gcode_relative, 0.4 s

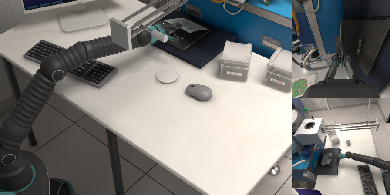R 508 -752 97, 67 -69 -27, -19 20 -96, 0. Camera -1168 -595 1218, 74 0 -68, -4 -100 -4

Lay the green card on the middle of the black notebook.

G91 G1 X-1.6 Y-1.3 Z-4.1 A0.0 B0.0 C0.0 S0.2
